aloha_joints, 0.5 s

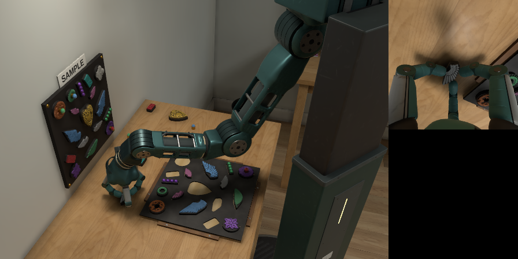R joints -73 22 83 -20 -71 -150, 253 454 7, 0 0 -100, -72 -69 0, 27, tips 0 -24 136, 18 11 136, -18 10 135. Torso joints 670. Base. Camera -556 720 906, 67 -42 -61, -54 -84 0
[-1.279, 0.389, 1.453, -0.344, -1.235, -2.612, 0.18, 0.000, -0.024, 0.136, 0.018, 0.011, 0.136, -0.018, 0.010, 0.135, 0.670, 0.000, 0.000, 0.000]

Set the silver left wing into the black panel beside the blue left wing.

[-1.356, 0.254, 1.823, -0.401, -1.496, -2.580, 0.08, 0.000, -0.018, 0.133, 0.013, 0.006, 0.133, -0.014, 0.007, 0.133, 0.670, 0.000, 0.000, 0.000]
